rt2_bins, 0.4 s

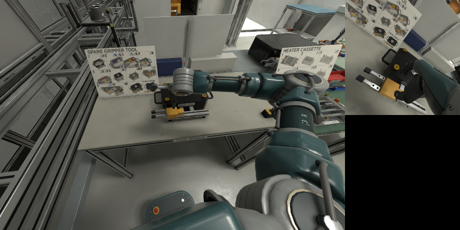R 521 -146 996, 1 3 -100, 99 -17 1, 51, tips 15 14 124, 24 80 125, 6 81 125, -10 40 65, -22 39 58. Base. Head -17 52. Camera 125 -25 1419, 59 -18 -79, -29 -96 0

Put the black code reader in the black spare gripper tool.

0 110 56 129 128 126 128 98 128 128 128 128 128 128 128 128 128 128 128 129 128 128 129 128 128 128 128 128
